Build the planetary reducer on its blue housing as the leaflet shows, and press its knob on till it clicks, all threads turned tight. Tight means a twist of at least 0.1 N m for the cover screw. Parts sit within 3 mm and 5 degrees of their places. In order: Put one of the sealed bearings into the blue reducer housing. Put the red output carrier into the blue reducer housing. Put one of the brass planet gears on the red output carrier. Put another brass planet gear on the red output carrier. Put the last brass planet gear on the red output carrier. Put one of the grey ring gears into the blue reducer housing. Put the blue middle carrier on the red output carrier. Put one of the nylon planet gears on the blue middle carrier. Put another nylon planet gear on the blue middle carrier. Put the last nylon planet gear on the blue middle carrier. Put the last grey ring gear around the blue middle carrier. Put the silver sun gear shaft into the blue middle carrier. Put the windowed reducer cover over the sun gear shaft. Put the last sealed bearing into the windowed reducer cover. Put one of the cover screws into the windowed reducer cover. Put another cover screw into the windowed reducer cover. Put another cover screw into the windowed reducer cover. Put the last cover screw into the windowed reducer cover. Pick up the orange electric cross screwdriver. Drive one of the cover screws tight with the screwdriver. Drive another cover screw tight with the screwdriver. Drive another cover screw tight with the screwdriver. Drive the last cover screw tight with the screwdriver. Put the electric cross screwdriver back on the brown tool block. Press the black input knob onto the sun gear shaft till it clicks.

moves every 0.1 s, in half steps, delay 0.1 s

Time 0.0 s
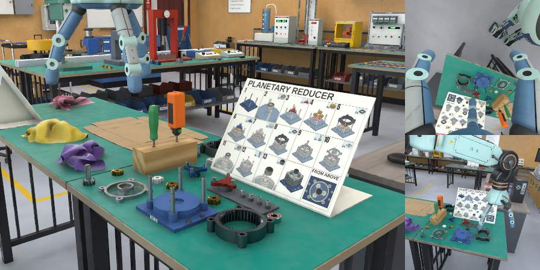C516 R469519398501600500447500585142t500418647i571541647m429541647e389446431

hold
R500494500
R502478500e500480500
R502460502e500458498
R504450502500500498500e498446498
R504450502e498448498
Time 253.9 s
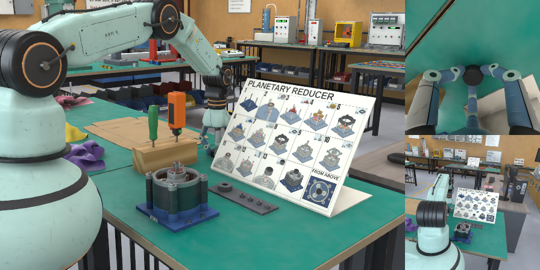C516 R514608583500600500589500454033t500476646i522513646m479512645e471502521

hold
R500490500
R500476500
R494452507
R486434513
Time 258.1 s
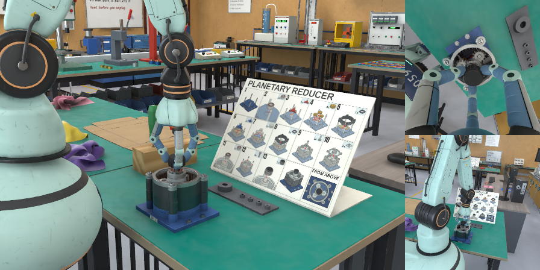C516 R487579479498600509594505465032t500477645i522513646m479512645e457436463

hold
hold
R499506502
R499512502
R500514500
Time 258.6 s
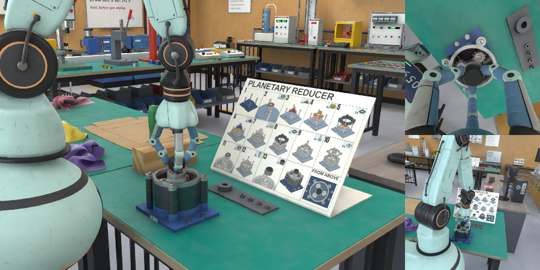C516 R487580479498599510594506466032t500477645i522513645m479512645e458437463

R500516500
R499520502m532482479
R499522502t500524488i470483481m529484482
R499522502t500527486i467481478m531482480
hold
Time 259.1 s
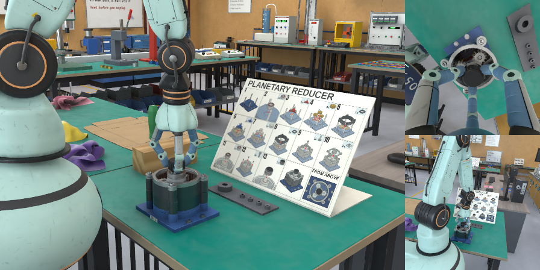C516 R487582479498600510594505465032t500476645i523512645m480512643e460438464

hold
R501516502
R501510502
R499504504
R499498504
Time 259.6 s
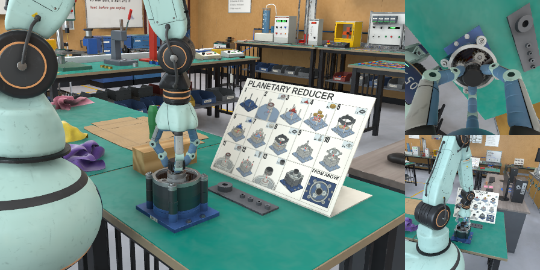C516 R487581479498600510594505465032t500476645i523512645m480511643e459438464

R499494502
R501490502
hold
Rm532481478
hold
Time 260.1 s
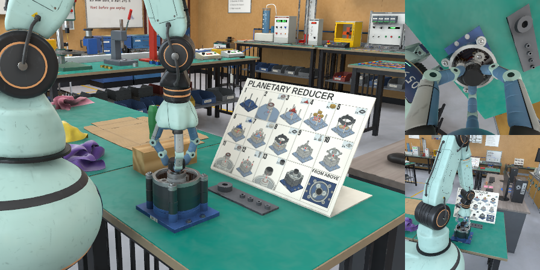C516 R487580479498600509594505466032t500476645i522512646m479512644e458437463

hold
R499498502
R499502502
R499502502
R499502502
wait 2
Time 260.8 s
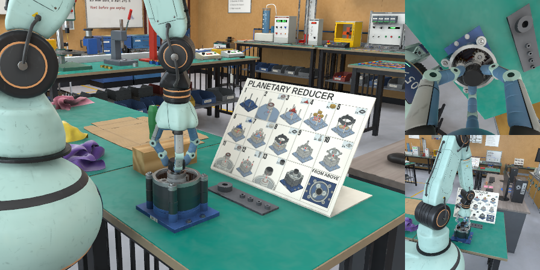C516 R487581479498600509594505465032t500476645i522512645m479512644e459437464

hold
Rt500520490i474484485m526486485
Rt500507497i490494496m510495496
Rt500499500i501500500m499500500
R499500502t500497500i502502500m498501500
Rt500496500i504502500m496502500
Rt500490500i507505500m492505501
Rm490506502
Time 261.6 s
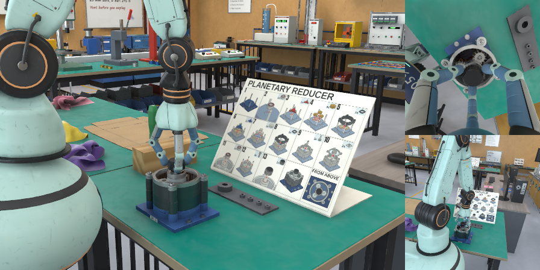C516 R487581479498600510594505466039t500473646i525514646m477513644e459437464

Rt500494501m494504502
Rm498501501
hold
hold
R502488501
R502474501
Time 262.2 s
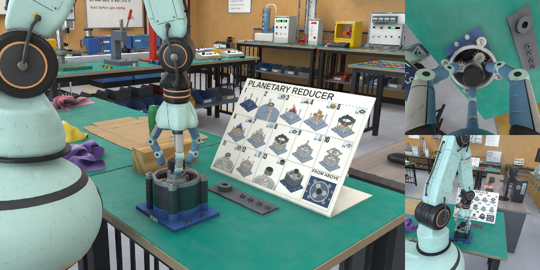C516 R487581479498599510594506466056t500464647i531518646m469518646e459437464

R500452500i500500501
R498434499
R499426498
R501428498
R502446501
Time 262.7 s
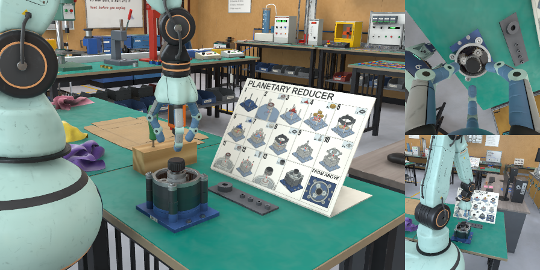C516 R487565479498599510594505466056t500464647i531518647m469518646e444431458

R502468501
R502486501
R500496500
hold
hold
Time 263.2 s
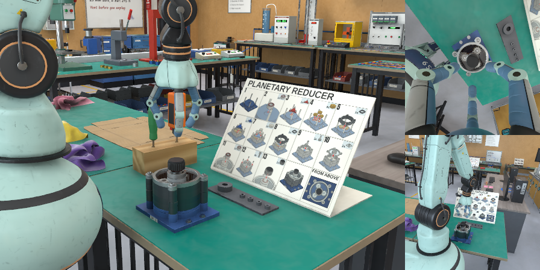C516 R487558479498599510594506466056t500464647i531518647m469518646e437429455

hold
hold
hold
hold
hold
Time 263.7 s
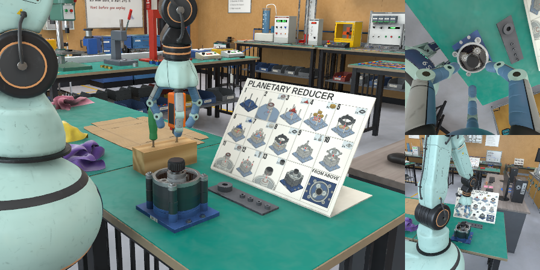C516 R487558479498599510594506466056t500464647i531518647m469518646e437429455

done
